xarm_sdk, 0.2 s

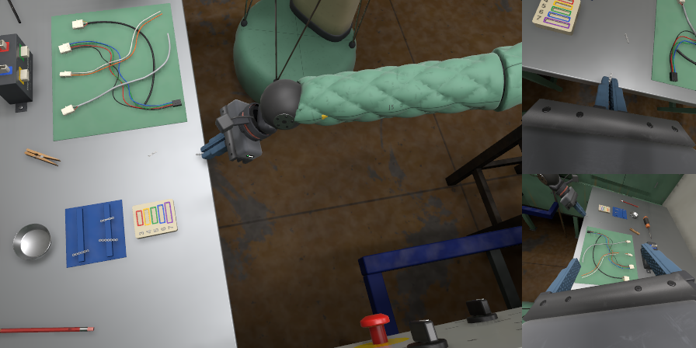R 623 -66 240, 56 69 -46, 82 -39 41, 110. L 763 359 17, 59 -39 -71, -54 -84 1, 4. Camera 947 647 779, -28 -22 -94, -71 70 5
right.set_servo_cartesian([622.6, -66.0, 240.1, 138.2, -51.6, 99.8])
right.set_gripper_position(850)
left.set_servo_cartesian([762.8, 358.9, 16.9, 179.3, -44.9, -32.2])
left.set_gripper_position(30)

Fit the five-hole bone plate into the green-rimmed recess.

right.set_servo_cartesian([622.5, -66.0, 240.1, 138.1, -51.7, 99.9])
left.set_servo_cartesian([765.3, 358.9, 29.0, 178.9, -44.8, -28.9])
left.set_gripper_position(50)
